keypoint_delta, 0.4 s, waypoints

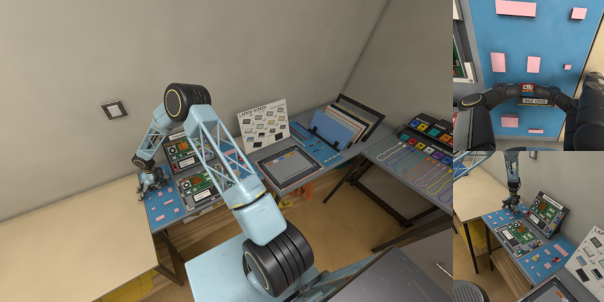R -413 923 571, 0 100 0, -87 0 -49, 20, tips 0 -24 158, 30 115 165, 0 19 161, -30 116 164. Base. Camera 935, 0 72 69, 100 0 0

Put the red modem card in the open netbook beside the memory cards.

R519476503496499497504499502t500502499i500505495m500498498r500500500 B500500500
